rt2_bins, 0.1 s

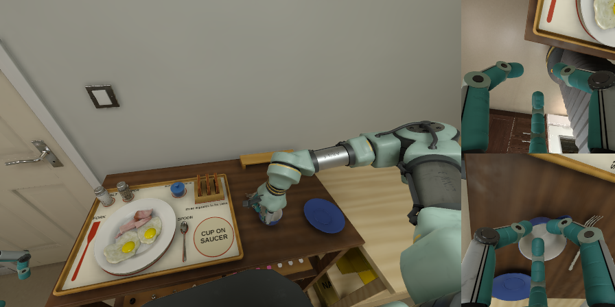R 404 -224 96, 10 7 -99, 93 -35 7, 20, tips 0 -17 147, 18 11 147, -15 8 147. L 337 413 188, 1 0 -100, 61 -79 0, 44, tips 0 30 147, 26 -15 147, -26 -15 147. Base. Head -15 40. Camera 107 -22 651, 74 -20 -64, -27 -96 0

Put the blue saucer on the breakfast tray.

0 126 107 127 128 131 112 218 128 128 128 128 128 128 128 128 128 128 128 128 128 128 128 176 128 128 128 128 128 128 128 128 128 128 128 128 128 128
